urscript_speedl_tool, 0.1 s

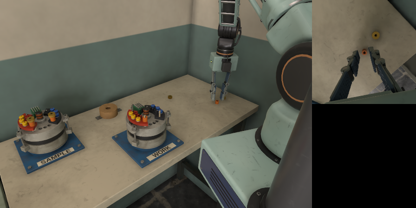R 267 472 857, 0 100 0, 100 0 5, 28. Base. Camera 513, 0 52 86, 100 0 0

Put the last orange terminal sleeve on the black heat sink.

speedl(in_tool([-0.005, -0.001, 0.042, 0.00, 0.00, 0.00]), a=5)
rq_move(204)
set_base([0.000, 0.000, 0.00])
